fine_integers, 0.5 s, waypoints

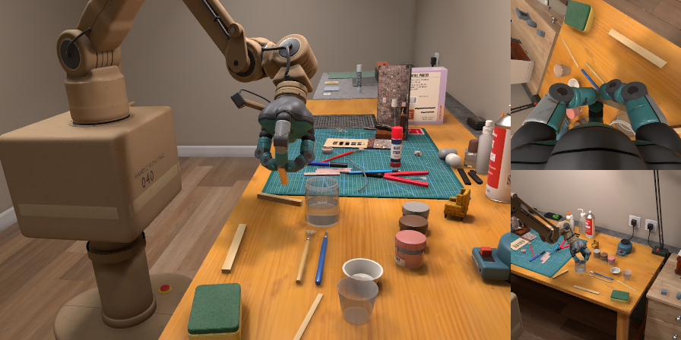R 579 -336 149, -6 -67 -74, -5 74 -67, 8, tips 0 -10 109, 15 9 113, -15 8 113. Camera 688 -1022 388, -21 92 -34, 98 20 -6
57864,-33573,14929,335,-28655,11032,816,0,-950,10883,1472,850,11309,-1467,847,11304

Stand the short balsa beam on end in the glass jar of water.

60480,-28933,18934,-2440,-25931,15523,0,0,-916,10879,573,550,10513,-565,546,10506
